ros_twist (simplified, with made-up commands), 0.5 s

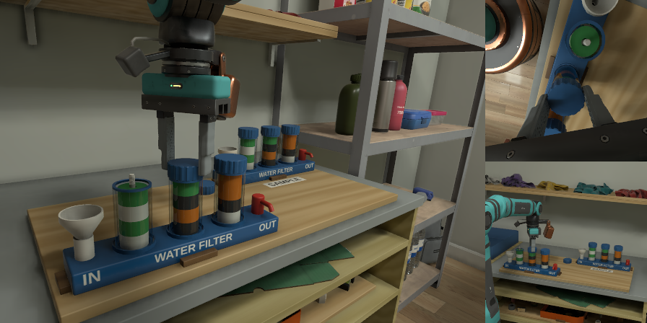R 512 -59 149, 0 0 -100, 91 43 -1, 49. Camera 144 185 267, 70 -67 -25, -68 -73 5

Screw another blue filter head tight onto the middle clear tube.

twist: {linear: {x: -0.001, y: 0.001, z: 0.000}, angular: {x: 0.00, y: -0.01, z: -0.67}}
gripper: {position: 0.041}
